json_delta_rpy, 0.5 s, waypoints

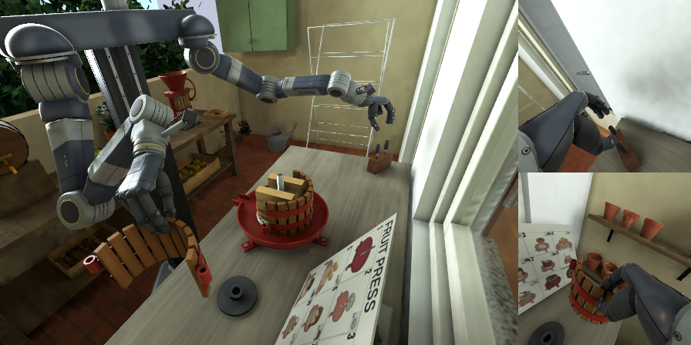R 468 -217 257, 40 -5 -91, 46 -85 25, 7, tips 15 33 124, 23 56 125, 8 55 126, -10 42 56, -22 41 51. L 592 588 207, 34 14 -93, -40 -88 -28, 40, tips 15 -19 124, 24 -74 125, 7 -74 125, -10 -40 66, -21 -40 59. Base. Camera 841 -332 563, -60 60 -53, 74 66 -8

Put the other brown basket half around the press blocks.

{"right": {"position": {"x": -21.5, "y": 84.0, "z": 96.7}, "rotation": {"roll": -0.4, "pitch": -0.2, "yaw": 20.1}, "grip": 0.00, "thumb": {"thumb_x": 2.3, "thumb_y": 21.0, "thumb_z": -7.8}, "index": {"index_x": -2.4, "index_y": -12.5, "index_z": -5.0}, "middle": {"middle_x": -1.8, "middle_y": -11.4, "middle_z": -5.8}, "ring": {"ring_x": 0.2, "ring_y": -0.1, "ring_z": 0.0}, "little": {"little_x": 0.5, "little_y": -0.5, "little_z": 0.8}}, "left": {"position": {"x": -0.3, "y": 0.8, "z": 0.4}, "thumb": {"thumb_x": 0.6, "thumb_y": 0.0, "thumb_z": 0.0}, "index": {"index_x": 0.0, "index_y": -0.3, "index_z": 0.0}, "middle": {"middle_x": 0.0, "middle_y": -0.1, "middle_z": 0.0}, "ring": {"ring_x": -0.1, "ring_y": 0.1, "ring_z": -0.1}, "little": {"little_x": 0.3, "little_y": 0.0, "little_z": 0.1}}}
